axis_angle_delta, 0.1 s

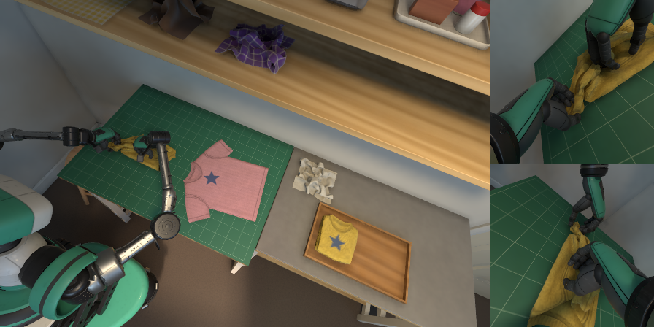R 627 -71 20, -1 0 -100, 4 100 0, 28, tips 15 25 124, 21 68 125, 4 69 125, -13 69 122, -27 71 109. L 600 79 16, 0 -1 -100, -100 8 0, 22, tips 15 -28 125, 21 -65 125, 4 -66 125, -12 -66 122, -28 -68 109. Base. Camera 249 -604 1007, 48 10 -87, 40 -91 12

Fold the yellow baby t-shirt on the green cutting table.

right position: -0.4 0.1 -0.2; rotation: -0.20 0.14 -0.97 2.1; gripper: 2.8; thumb: 0.0 0.0 0.0; index: 0.0 0.0 0.0; middle: 0.0 0.0 0.0; ring: -0.1 0.0 -0.1; little: 0.0 0.0 0.0
left position: 0.0 0.2 -0.1; rotation: 0.17 0.28 -0.94 1.6; gripper: 2.2; thumb: 0.0 0.0 0.0; index: 0.0 0.1 0.0; middle: 0.0 -0.1 0.0; ring: 0.0 0.0 0.0; little: 0.0 0.1 0.0
base: 0.0 0.0 0.0
